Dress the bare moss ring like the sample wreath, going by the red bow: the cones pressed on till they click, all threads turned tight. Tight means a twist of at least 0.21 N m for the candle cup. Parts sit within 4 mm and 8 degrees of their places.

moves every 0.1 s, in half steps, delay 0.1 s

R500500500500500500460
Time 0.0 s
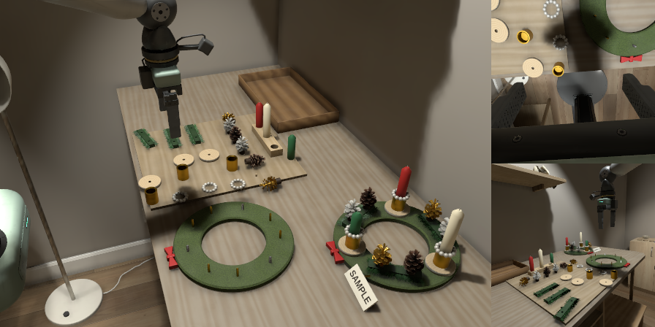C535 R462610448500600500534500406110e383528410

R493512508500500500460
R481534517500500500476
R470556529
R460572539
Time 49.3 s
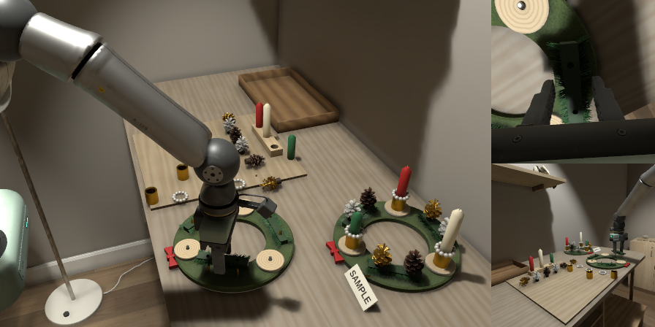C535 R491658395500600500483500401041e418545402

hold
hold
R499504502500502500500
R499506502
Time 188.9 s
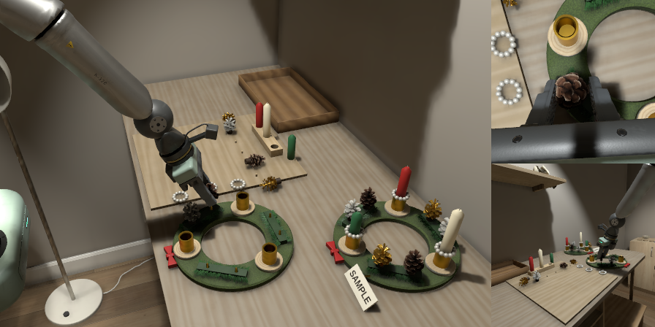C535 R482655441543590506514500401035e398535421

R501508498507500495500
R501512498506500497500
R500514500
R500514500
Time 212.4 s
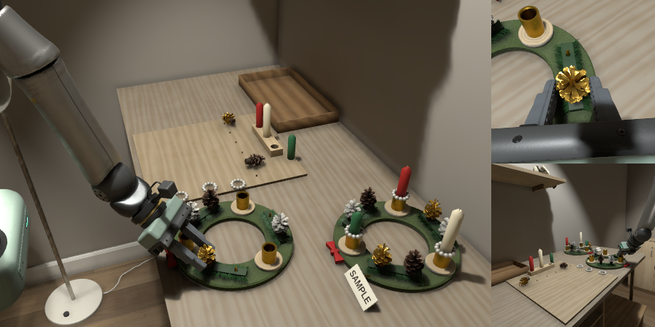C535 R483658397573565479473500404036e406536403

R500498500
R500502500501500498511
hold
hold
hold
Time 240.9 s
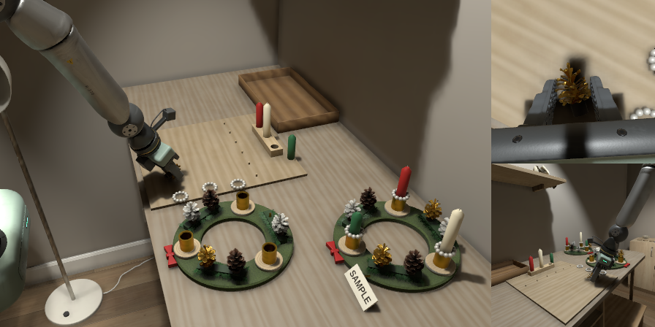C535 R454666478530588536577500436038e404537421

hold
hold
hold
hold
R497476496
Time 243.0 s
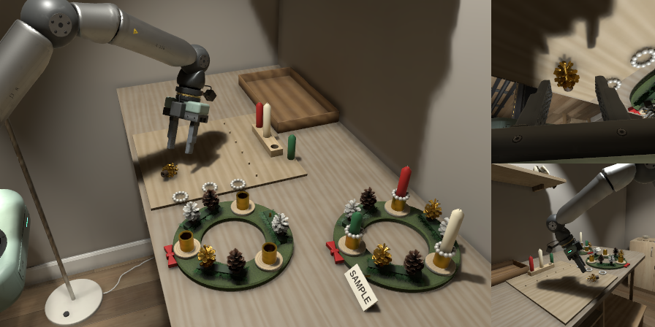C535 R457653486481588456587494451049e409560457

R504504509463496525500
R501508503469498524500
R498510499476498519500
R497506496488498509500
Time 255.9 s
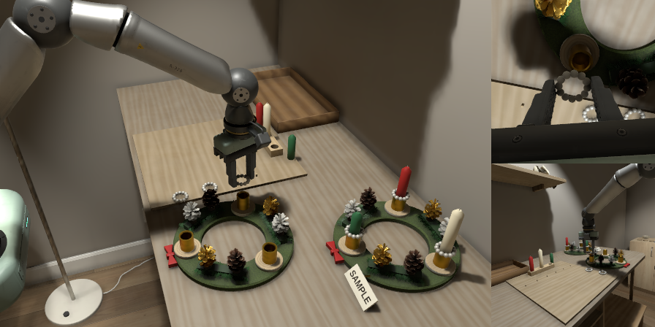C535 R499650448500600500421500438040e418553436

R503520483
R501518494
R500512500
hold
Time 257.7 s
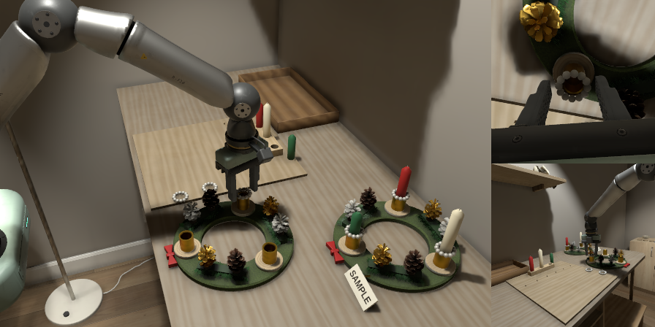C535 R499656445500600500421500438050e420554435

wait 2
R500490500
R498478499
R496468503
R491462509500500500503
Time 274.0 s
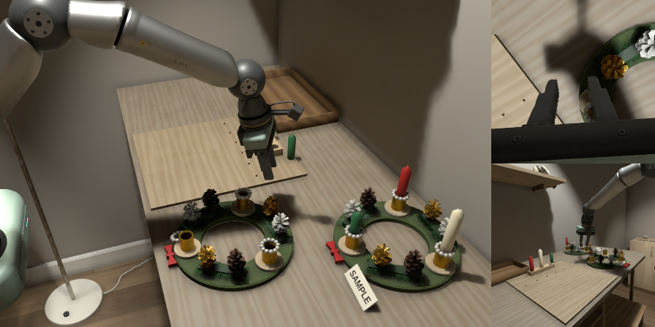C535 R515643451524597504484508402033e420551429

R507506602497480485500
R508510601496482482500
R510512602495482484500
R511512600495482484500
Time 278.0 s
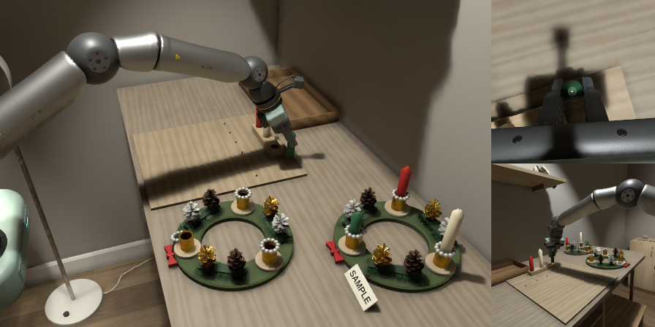C535 R531653497547588507514500401020e427578454

R456466435
R447468422e451414464
R444472419e451422461
R444476419e454428456
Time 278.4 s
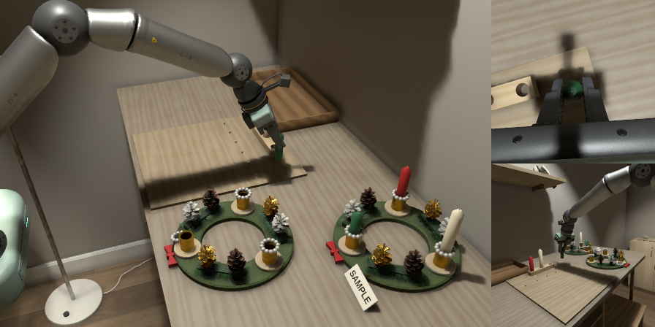C535 R521646483547588507514500401020e418561447

R444478416
R444480416
R443482418
R443484418
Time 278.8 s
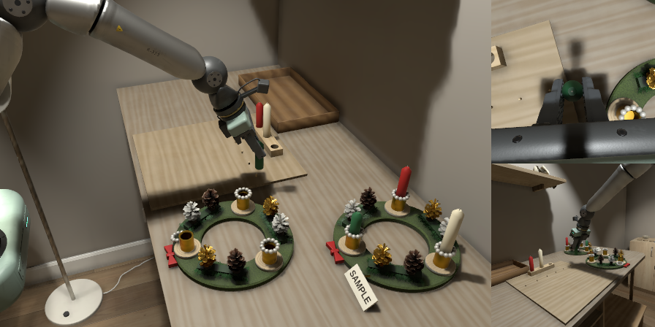C535 R508641464547588507514500401020e408545437

R445484417
R444486416
R444488416
R444490416
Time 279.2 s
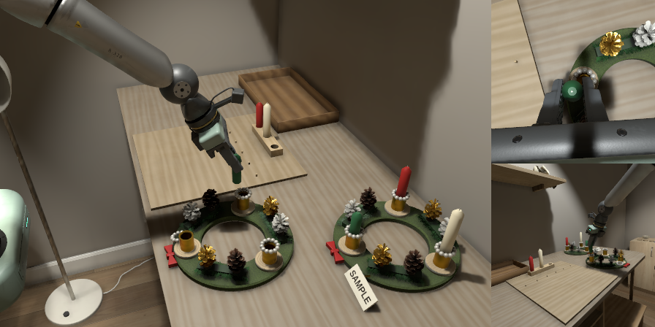C535 R495638446547588507514500401020e398535425

R444490416
R444492416
R444496416
R444502419
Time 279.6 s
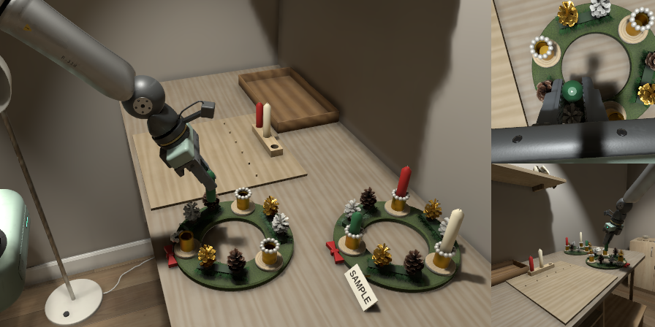C535 R483636427547588507514500401020e386529413

R449506426
R464514446
R478520465
R491522483
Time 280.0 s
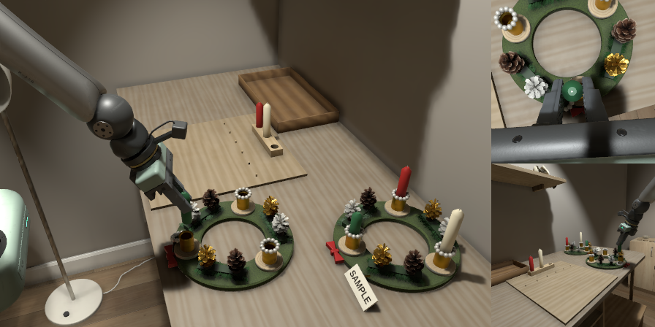C535 R473638413547588507514500401020e378526405

R497518496
hold
R500502500
hold
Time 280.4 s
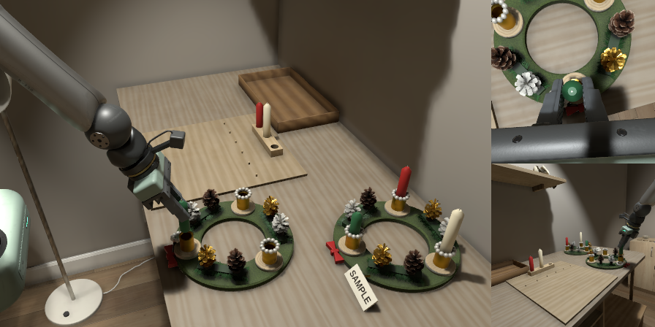C535 R472641412547588507514500401020e380526405

hold
R499504502
R499508502
R500512500
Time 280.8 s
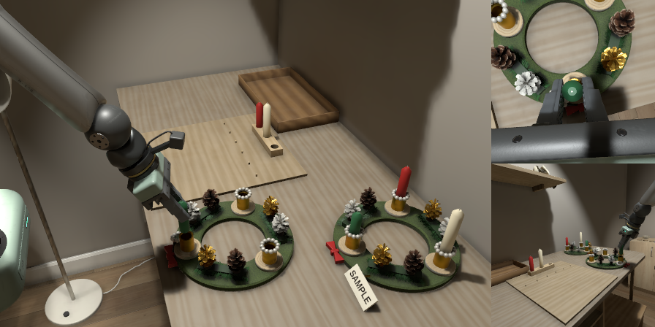C535 R472642412547588507514500401020e380526405

R500514500
R500522500
R500528500
R502528501
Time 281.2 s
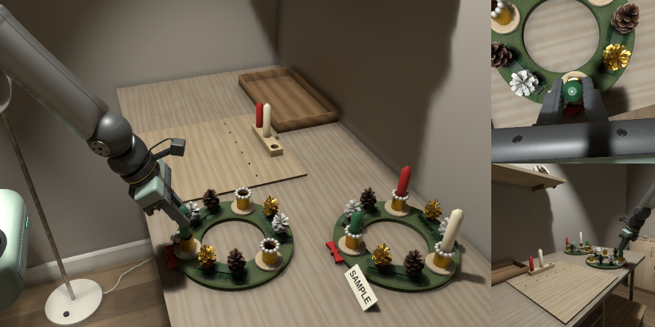C535 R472646412547588507514500401020e383527405

R500524500
R498514499
hold
hold
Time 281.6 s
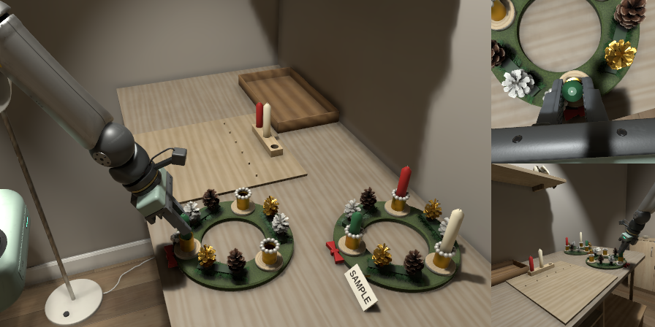C535 R472650412547588507514500401020e387528404

R500500500499500502510
R500500500500500500509
hold
hold
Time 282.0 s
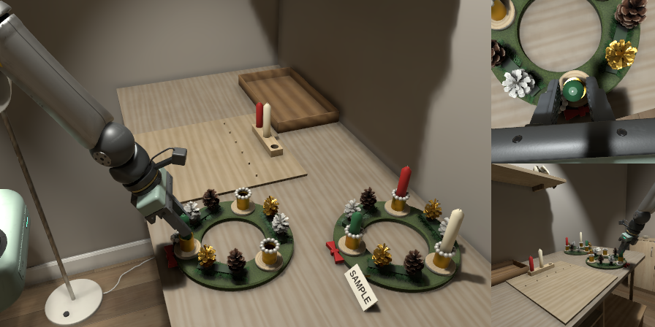C535 R472650412547588506514500401029e387528404

R499500502
hold
hold
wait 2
R481486497
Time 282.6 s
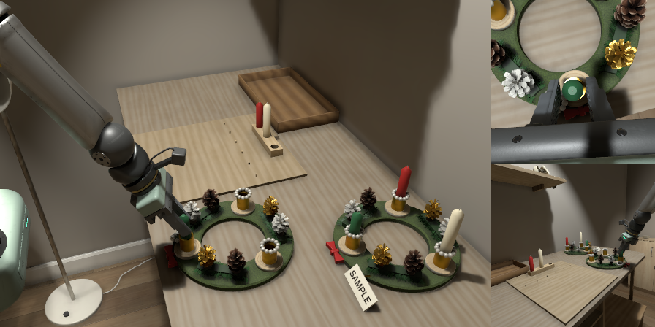C535 R472650412547588507514500401029e387528404

R463470497
R459456512500498500500
R468454533501498503504
R490464563499496502500
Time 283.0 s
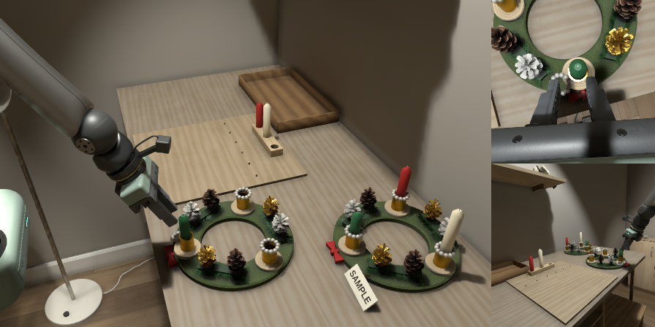C535 R465643414547588507515500401030e377526404

R510476590500496500500
R521488603500496500500
R525494603500494500500
R527498604
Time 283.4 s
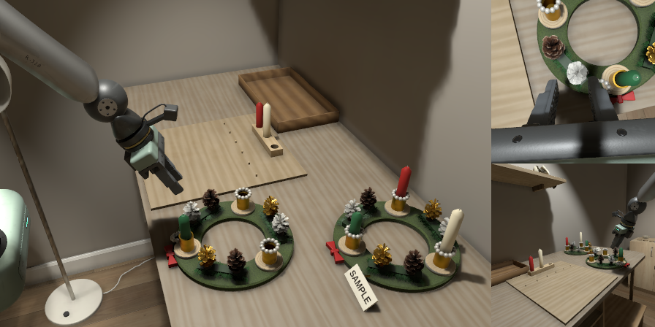C535 R467638433546588508519500402033e375526408

R527500604500496500500
R527500604500494500500
R531502602503494499500
R531504602503494499500
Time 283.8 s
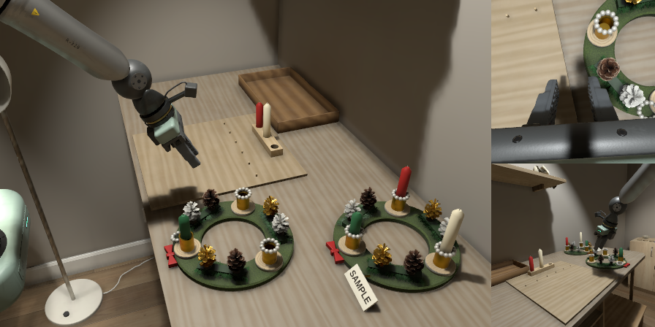C535 R474638456545589510522500402033e383529419

R531506602500494500500
R531506602500494500500
R531508600
R531508600501496498500
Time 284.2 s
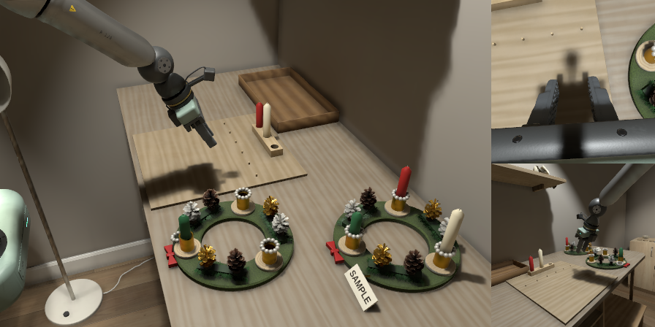C535 R481639479545589512526500403033e391534431

R532508603501494498500
R534510599500494500500
R537512598500494500500
R537512598501494498500
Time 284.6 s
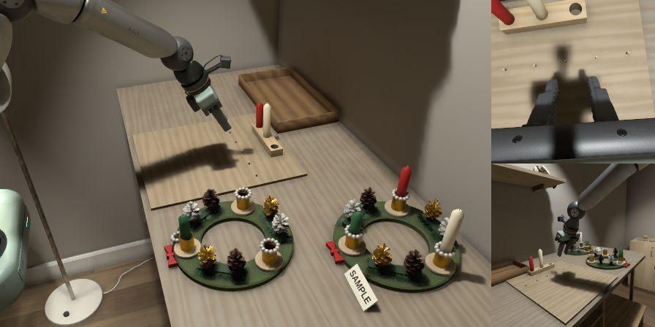C535 R488642501544589513530500405033e399544443

R537514598501494498500
R539516595
R541518587502496501500
R534518567
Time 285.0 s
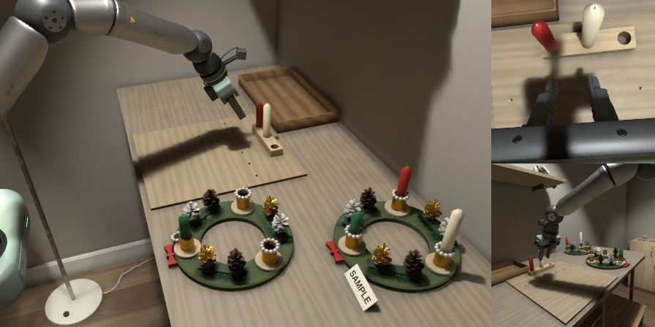C535 R497645523544589515533500406033e408558456

R528514541501498498500
R514506519
R504502505
hold
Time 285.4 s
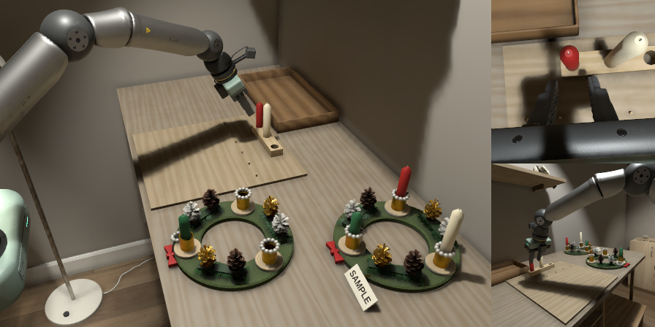C535 R502648531544588516534500406033e414569462

hold
R509506505
R518512508
R528520511
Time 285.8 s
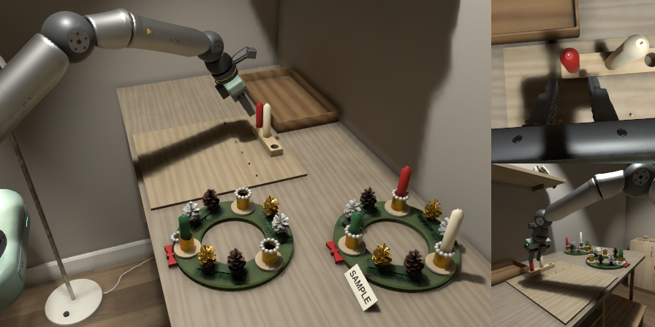C535 R503648531544588516534500406033e414570462

R532524513
R530526512
R526522510
R515512506
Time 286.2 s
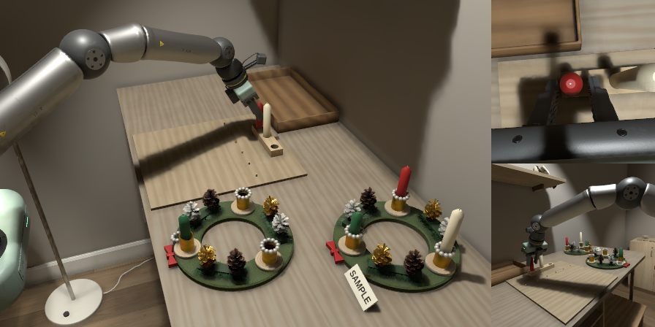C535 R510654534544588516534500406033e419579464

hold
hold
R501500498501500498484
hold
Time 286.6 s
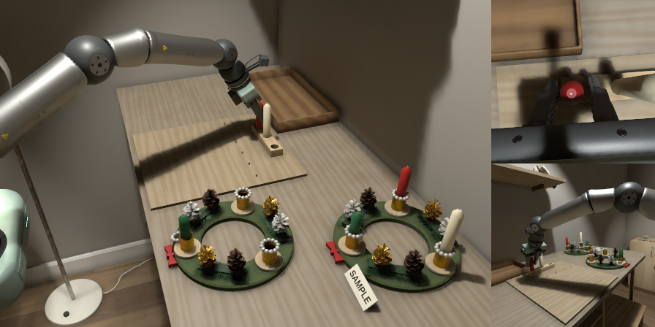C535 R511655534544588516534500406033e421583465

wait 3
R500500500500500500496
hold
hold
R500476500500500500505
R500454500
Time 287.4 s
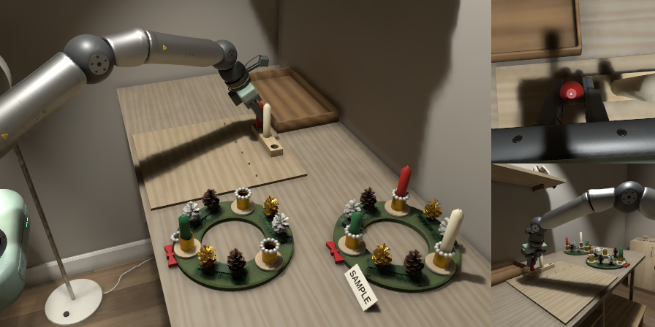C535 R511654534544588516534500406020e420582464

R498434499
R498426495
R498410487
R497402476
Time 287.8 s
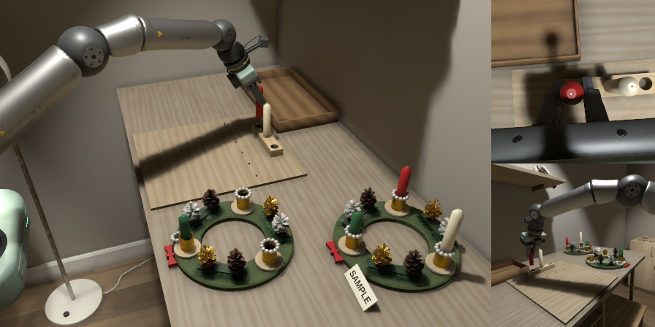C535 R511639533545588517534500406020e419577463

R495402463
R495408451
R495418435
R493430423
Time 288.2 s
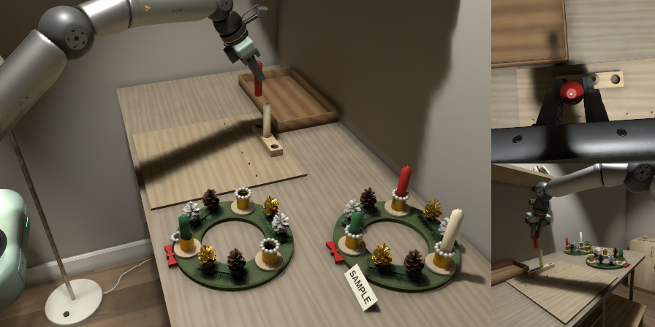C535 R510618524545588517534500406020e416566456

R490444412
R489458405
R489470400
R489482396
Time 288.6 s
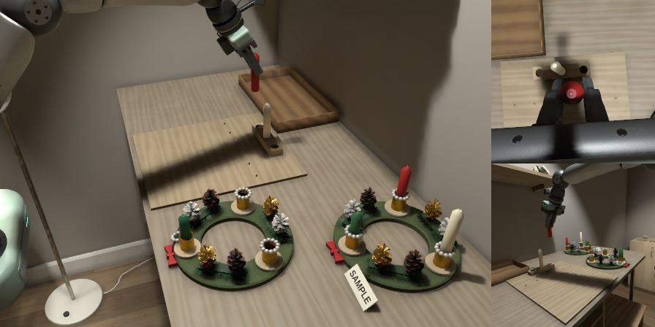C535 R507606504545588517535500406020e409550442

R489496396
R489506396
R489518396
R488526397
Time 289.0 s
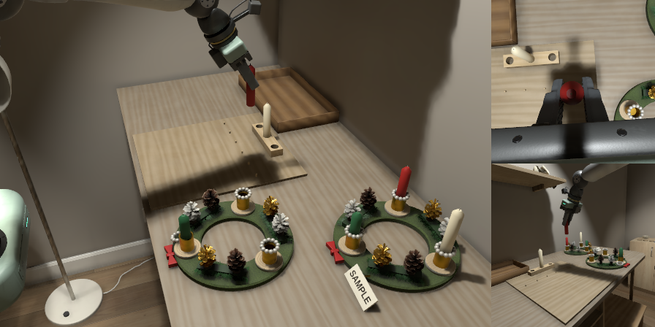C535 R505606481545588517535500406020e402539428

R490536403
R491546406
R492556411
R492566420
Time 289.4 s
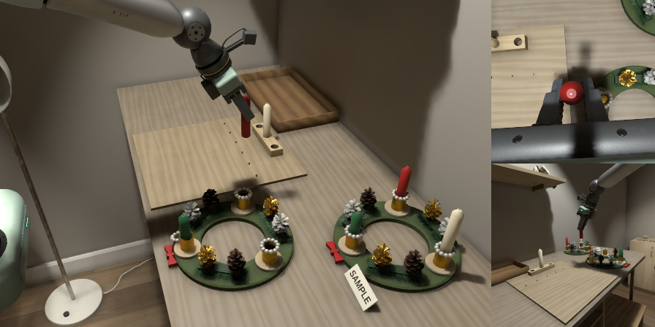C535 R502615459545588517535500406020e397534418

R493578434
R494582449
R498570471
R498554487
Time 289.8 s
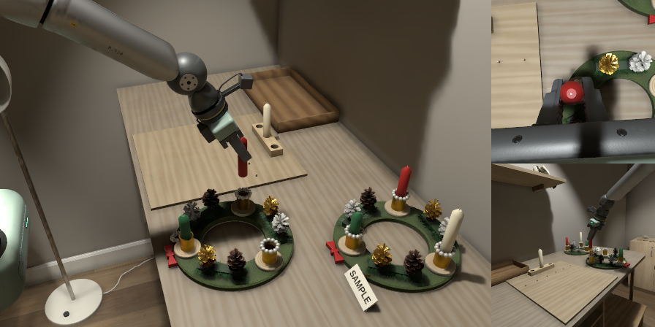C535 R501632446545588517534500406020e399534413

R499534497
R500520500
R500510500
hold
